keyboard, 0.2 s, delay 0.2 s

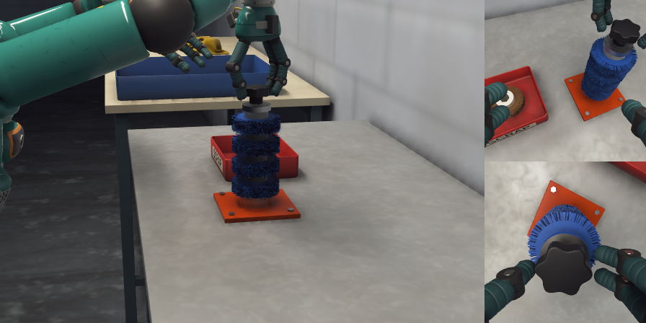R 28 236 1229, 0 100 0, 76 0 64, 53, tips 0 -35 146, 12 34 146, -12 34 146. L -96 206 1356, 74 65 -19, -24 0 -97, 104, tips 0 61 146, 12 -60 147, -12 -60 147. Base. Camera 464, 0 29 96, 100 0 0

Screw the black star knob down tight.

R> x27 thumb 0 12 -3 index 0 -10 -2 middle 0 -10 -2
